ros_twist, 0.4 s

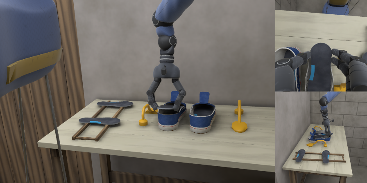R 764 -246 108, -26 0 -97, -2 100 0, 63, tips 0 -43 176, 15 41 178, -15 43 178. Base. Camera -357 -519 517, 90 32 -28, 31 -95 -6

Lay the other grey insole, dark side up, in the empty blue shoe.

twist: {linear: {x: 0.058, y: -0.002, z: -0.024}, angular: {x: 0.00, y: -0.01, z: 0.00}}
gripper: {position: 0.048}
thumb: {thumb_x: 0.000, thumb_y: 0.000, thumb_z: 0.000}
index: {index_x: 0.000, index_y: 0.000, index_z: 0.000}
middle: {middle_x: 0.000, middle_y: 0.000, middle_z: 0.000}
cmd_vel: {linear: {x: 0.000, y: 0.000}, angular: {z: 0.000}}
